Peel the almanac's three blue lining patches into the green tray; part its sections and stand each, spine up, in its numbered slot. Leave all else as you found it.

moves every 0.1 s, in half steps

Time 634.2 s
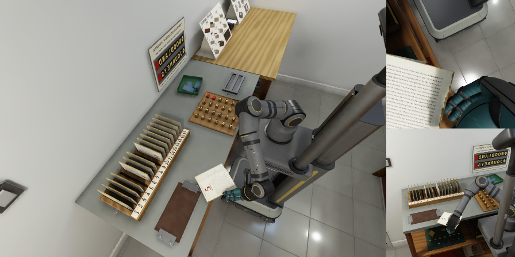C554 R529720314413547513546588492022t512522604i518557605m504556605e550639376

R485498534t500505500i500496500m500495500
R492492520
R497492508t500505500i500496500m500495500
Rt500505500i500496500m500495500
Ri500496500m500495500
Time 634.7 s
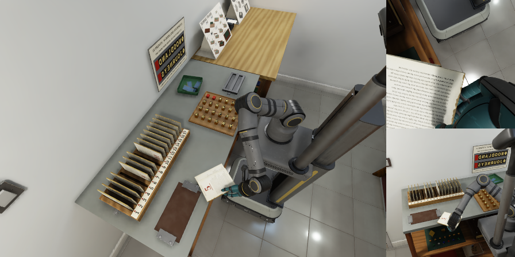C554 R528719317413547513546588492009t512529605i518551605m504549605e550638380

Rt500505500i500496500m500495500
Rt500505500i500496500m500495500
Rt501500500m500500499
R499488503496502500500t501505498i500498499m500498499
R495472504488508499500t501511496i499496498m500497498
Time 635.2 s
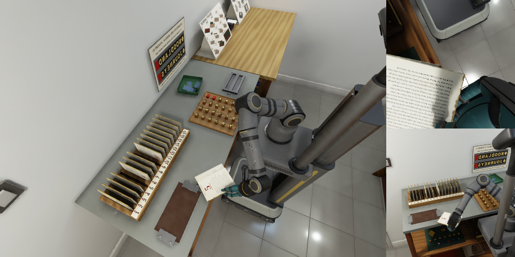C554 R528718317413547513546588491004t513531605i518548605m503547605e550638380

R487450506478518500500t501515494i499494497m500495498
R478432510466530498500t501513495
R469426515459538497500i500493498m500495498
R462426518454542497500e513474574
R457430521453542498500t500506498i500495499m501497499
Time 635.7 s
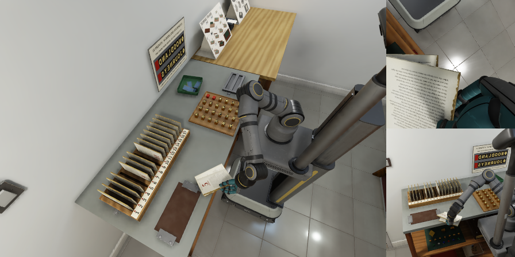C554 R523706320417552520542582461000t513534604i518548605m503546605e552632390

R453434522451542499500t500507498i500495498
R451438523452542501500t500509497i500494498m501497499
R451442523452544501500t500511496i500493497
R451444523451542499500t500512495m500496498
R449446524451542499500
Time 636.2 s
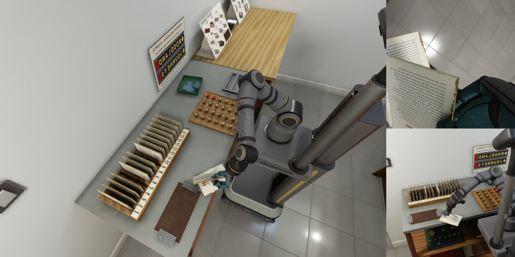C554 R513694324424560525525562426000t513533604i518547604m504545605e555629403

R448448527451542499500i499494498
R447450528451542499500e516502552
R450454526455540499500e513506547
R458460522460536499500
R467468518469528499500
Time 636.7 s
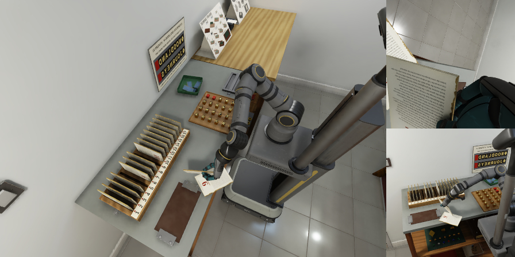C554 R504685328432569524502535406000t513533604i518547605m504545605e558629413

R476476514478520500500
R485484510485512501500
R492492506
hold
R499498503
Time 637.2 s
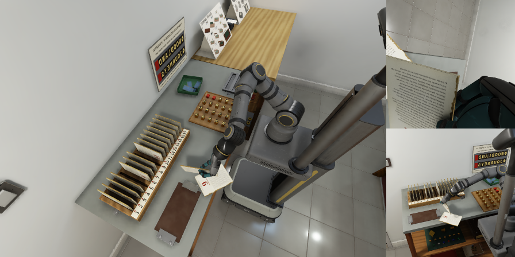C554 R501683330433571523495527404000t513533604i518547605m504545605e559629416

hold
hold
B500503500
B500512500
B501526500
B501540500
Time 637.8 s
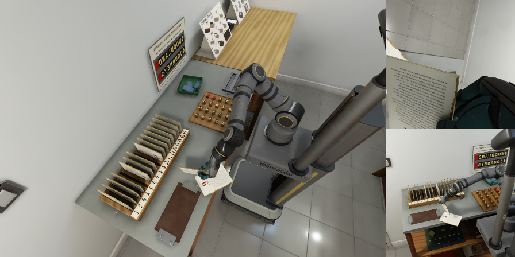C554 R499683326433571523496527404000t513533604i518547605m504545605e557629412

B501551500
B501559500
Rt499512496i500493497 B502564500
B502566500
B502566500
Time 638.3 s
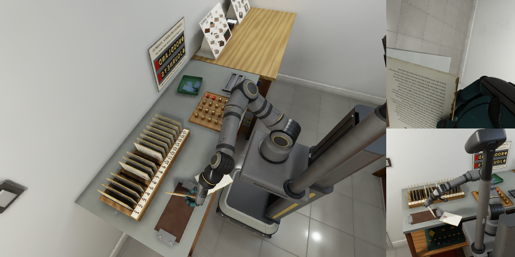C554 R486683299433571523496527404000t513533604i518546604m504545605e544629386

B501562500
B501555501
B501544501
B501532500
B501519500
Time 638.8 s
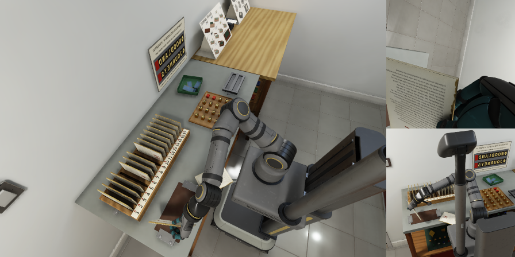C554 R474683275433571523496527404000t512533604i518546604m504546605e532629363

hold
hold
hold
hold
hold
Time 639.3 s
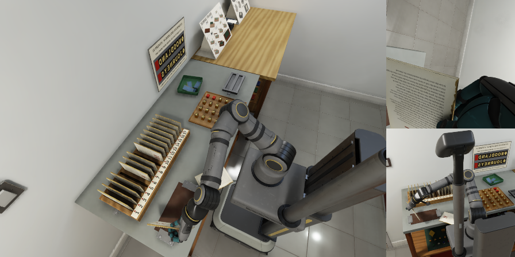C554 R473683274433571523496527404000t512533604i518546604m504546605e531629361

R488498521491506500500
R477498544484514499500
R473496568475522499500
R476496580471526498500e525534577
R485494589469528499500e509598600
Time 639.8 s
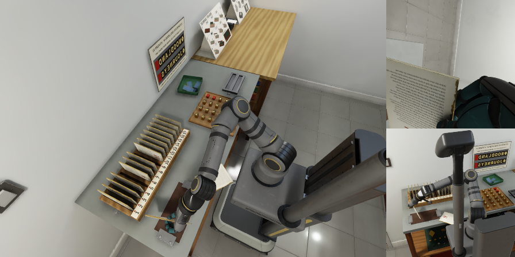C554 R470683282436574521487516402000t512533604i518546604m504546605e534631368

R496486604469530499500e515636617
R504474620469530499500i499495498e537640615
R481468624474526501500e548606588
R447470613482518500500
R408482596491510500500
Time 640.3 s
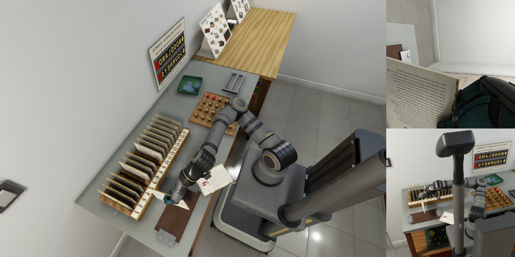C554 R467679304439578517469497405000t512533604i518547604m504546605e540654388

R385492581
R374500571498502501500
R370504566
R368508562e452526463
R368508562e445528453
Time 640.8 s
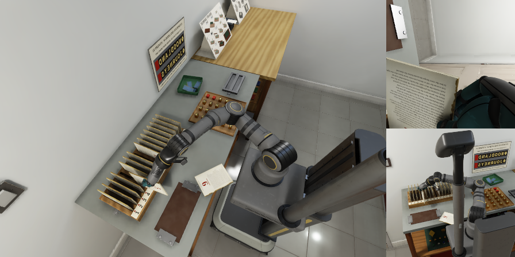C554 R443679319440578517467495406000t512533604i518547604m504546605e536658385

R382508556
R401506547
R426504535
R447502523
R468500513
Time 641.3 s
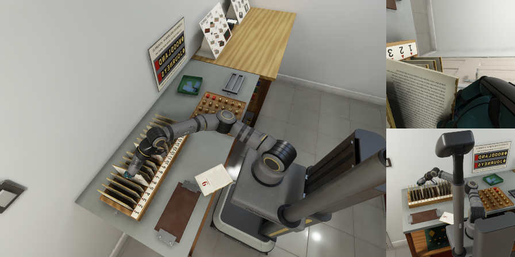C554 R423680328440578517467495406000t512533604i518547604m504546605e527662376

hold
hold
R501498502
hold
hold
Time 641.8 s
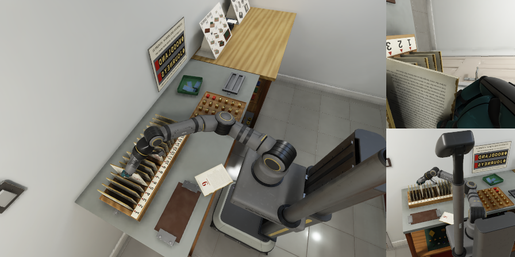C554 R421680328440578517467496406000t512533604i518547604m504546605e526662375

R502498504508502503500
R503496505514504507500
R503498505514504507500
R502502504
R499510503
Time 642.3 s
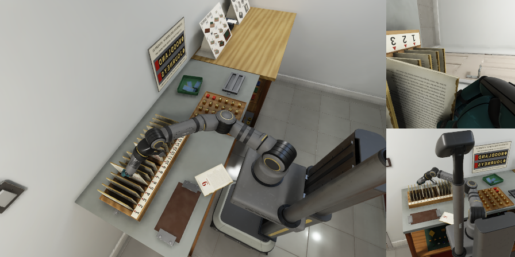C554 R421680329438575523466501406000t512533604i518547604m504546605e527660376

R495514504
R494522505
R490530507
R490532507502500504500
R492530506504500509500
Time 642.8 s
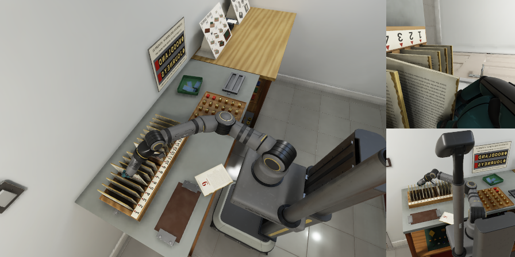C554 R420685330438575524465501406000t512533604i518547604m504546605e526662375

R501530502506500513500
R510532498507500514500t500508497i500497500m500496499
R517540494508500516500
R523542492508500516500i500497499m500496498
R519534493506500513500i500496498
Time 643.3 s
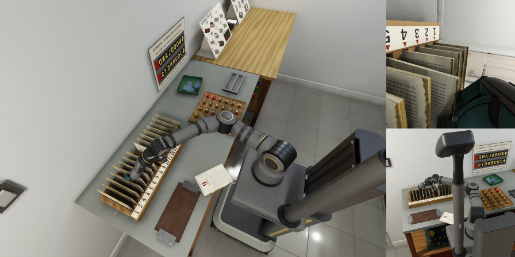C554 R421692329431567527465502406001t512533604i518547605m504546606e529665379

hold
hold
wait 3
Rt500504498i500499499m500498499
R502498499t501500500i500499500m500499500
R502496499t500499500i500501500m500501500
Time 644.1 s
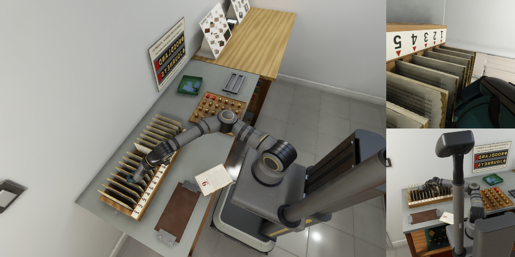C554 R422694329429564528465503406003t513532604i518547605m504546605e530665381

R504494498t500499500i500502500m500502500
R508484498t500498500i500503500m500503500
R514474496t500501500i500501500m500500499e504494505
R527466487505496497500t500495500i500505500m500506500e504486505
R541462474513490494500t500492500i500507500m500508500
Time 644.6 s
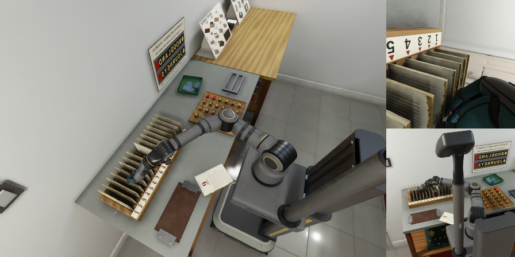C554 R425691327429565528466504406009t513529604i518551605m503550605e531664381

R565462451524482491500i500506501
R589466431535474486500m500505500
R607472416542470482500
R613478411548466480500
R616484408550466479500e487440462
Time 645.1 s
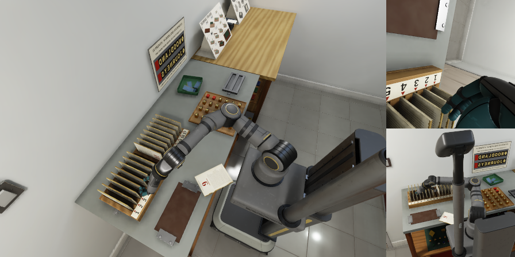C554 R443685313430564532485530406021t513523604i518556606m503557605e531654380

R616488408549466477500
R617492405549466477500
R617494405549466477500
R617496405550464479500
R615496406550464479500e471458410
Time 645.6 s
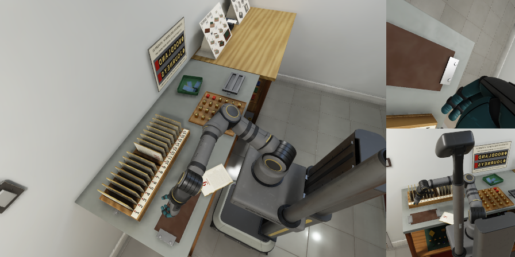C554 R466683294431562537513561422021t513523604i518556606m503557605e527642368

R615498406548464480500e470464399
R614498404548466480500e472472389
R615500406548466480500e478474378
R611500408548466480500e483482371
R600500417543470479500e491490378
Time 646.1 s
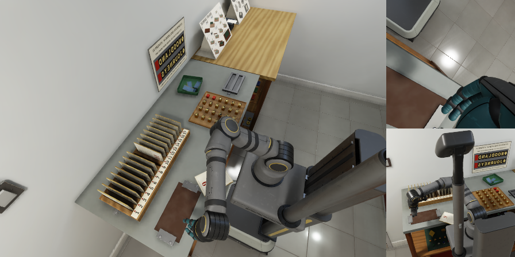C554 R489683275430559541538579452021t513523604i518556606m503557605e522636346

R585500431536474483500e496496393
R563500450527482487500
R544498466518486491500
R525500482
R512498492
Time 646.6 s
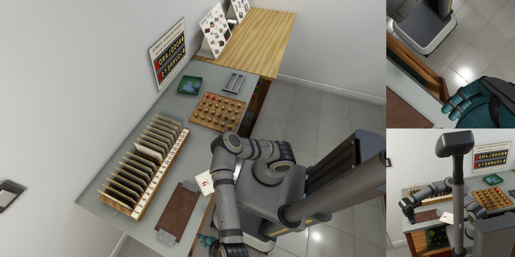C554 R499683266430557542549582470021t513523604i518556606m503557605e522635330

hold
R501498502500500500500
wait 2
B500497500
B500488500
B500474500
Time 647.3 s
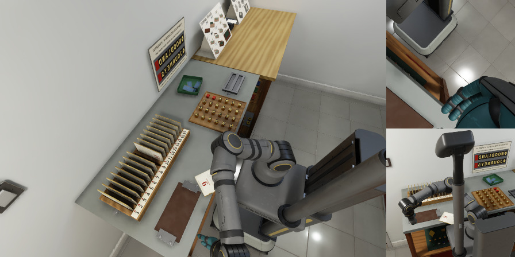C554 R500684267430557542549582471021t513523604i518556606m503557605e523635331

B500461500
B500449500
B500441500
B500435500
B501433500
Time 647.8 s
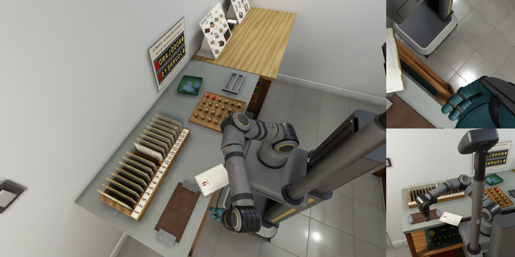C554 R512683291430557542549582470021t513523604i518556606m503557605e534635355

B501434500
B500439501
B500446501
B500455500
B500467500
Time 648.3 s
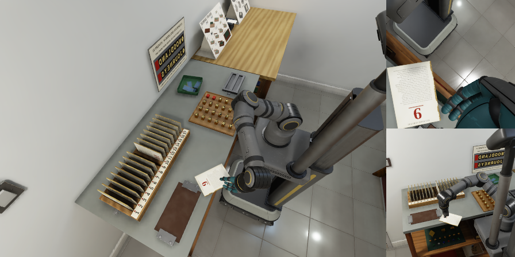C554 R524683318430557542549582470021t513523604i518556606m503557605e546635381

B500481500
hold
hold
hold
hold
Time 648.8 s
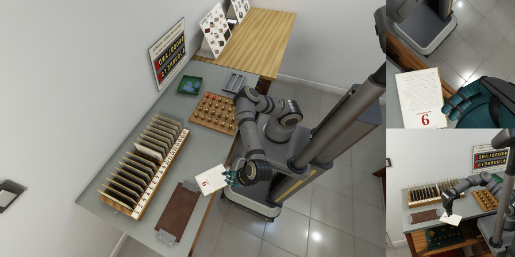C554 R526684321430557542549582470021t513523604i518556606m503557605e548635385

hold
R502514504501492502500
R503534501502482504500
R504562500502470508500
R506584499503460512500
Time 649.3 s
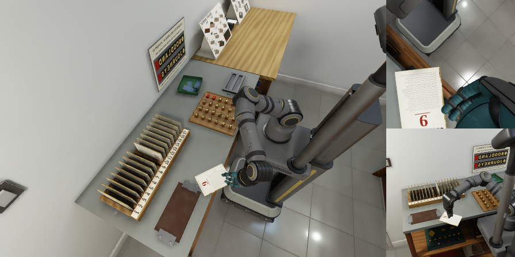C554 R526688321426556537550583475021t513523604i518556606m503557605e548636386

R508598498504454514500
R508602498504452514500e485530509
R506590499503456512500
R505570502502464508500
R504542503
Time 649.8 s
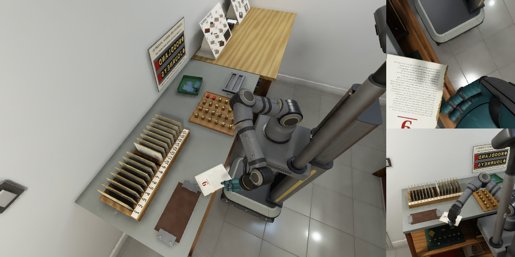C554 R527706320413548514547588492021t513523604i518556606m503557605e545641388

R503520501501490502500
R501506502
hold
hold
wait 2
R504520494
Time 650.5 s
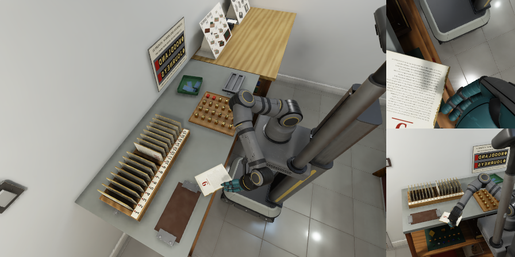C554 R527709320412547511547588494021t513523604i518556606m503557605e545642388

R507542486
R507560486
R502564495
R493550514
R486534531
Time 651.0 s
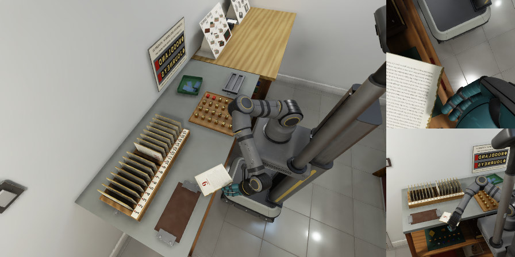C554 R528719318412547511547588494021t513523604i518556606m503557605e544646384

R480516542
R481506544t500503500i500496500m500498500e497498541
R486496531t500505500i500494500m500496500e497498532
R491492518t500505500i500494500m500496500
R497492508t500504500i500494499m500496500
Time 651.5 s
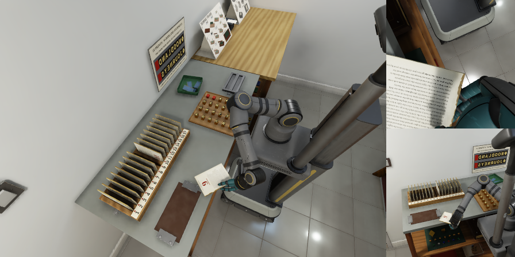C554 R525720325412547511547588494014t513526604i518551606m503554605e543646390

Rt500504500i500493499m500496500
Rt500504500m500496500
Rt500504500i500496500m500495500
Rt500499500i499501500m500495500
Rm500495500
